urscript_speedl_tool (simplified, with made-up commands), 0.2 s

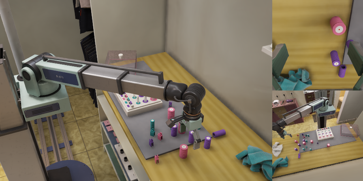R 194 833 834, 0 100 0, -37 0 93, 96. Base. Camera 1854, -2 57 82, 100 3 0

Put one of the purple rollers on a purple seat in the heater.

speedl(in_tool([-0.067, 0.032, 0.026, 0.00, 0.00, 0.00]), a=5)
rq_move(0)
set_base([0.000, 0.000, 0.00])
